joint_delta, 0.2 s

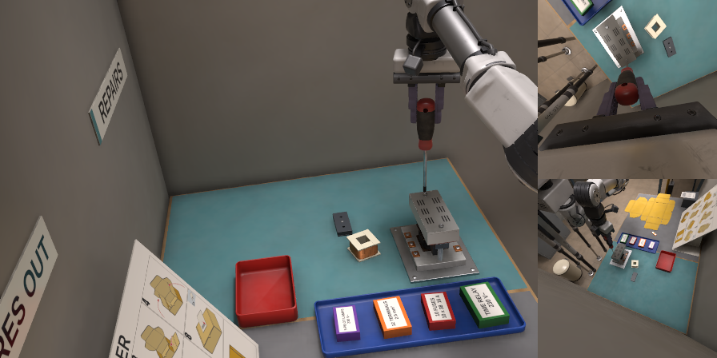R joints -43 108 59 119 -121 -106 23, 567 -130 279, 0 -1 -100, 95 -31 0, 31. Torso joints 626. Base. Camera 846 821 785, 2 -85 -53, -99 6 -13

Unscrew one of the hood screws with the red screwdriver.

R507491496499504491807491 B500500500
